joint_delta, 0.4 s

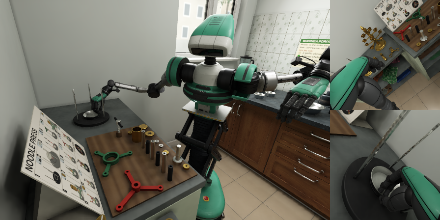R joints -12 43 51 86 75 -66 -42, 378 -642 44, 19 0 -98, 98 0 19, 0, tips 13 36 124, 24 52 125, 6 51 124, -10 43 56, -22 42 51. L joints 79 123 -48 121 128 -72 -25, 322 411 321, 1 0 -100, -87 50 -1, 96, tips 15 12 123, 21 -106 124, 4 -106 125, -13 -107 122, -28 -104 102. Torso joints 233. Base. Camera 1003 339 539, -77 -51 -39, -57 82 5

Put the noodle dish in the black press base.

R500502496499495500504506t500498499i500505501m500505501r500500500l501499501 B500500500
